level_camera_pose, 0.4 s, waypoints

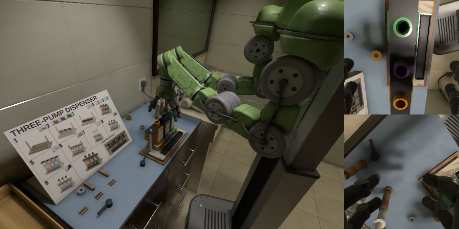R 52 467 965, 0 100 0, 39 0 -92, 60, tips 18 -38 146, 18 38 146, -18 38 146, -18 -38 147. L -3 449 741, 0 100 0, 88 0 -48, 126, tips 19 74 146, 18 -74 146, -18 -74 146, -18 74 146. Base. Camera 650, 4 52 85, 100 -8 0
R513617491500600500539500408060t500500500i500500500m500500500r500500500 L499612435500600500588500452126t500500500i500500500m500500500r500500500 B500500500

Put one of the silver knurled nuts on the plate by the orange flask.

Rr500499500 L487605421494600497586504449101t500484500i500517500m500517500r500483500
